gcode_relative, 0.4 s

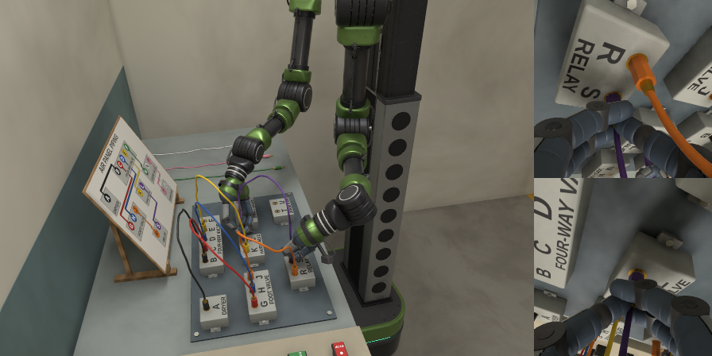R 423 276 77, 0 52 -85, -89 -38 -23, 0, tips 0 -2 142, 12 -1 143, -12 6 144. L 306 405 75, 34 -38 -86, 92 33 22, 0, tips 0 2 142, 12 0 143, -12 -11 147. Base. Camera 491 1173 822, -14 -83 -54, -98 21 -6

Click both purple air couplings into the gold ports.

T1 G91 G1 X1.3 Y-1.4 Z0.0
T2 G91 G1 X-0.1 Y1.6 Z0.3
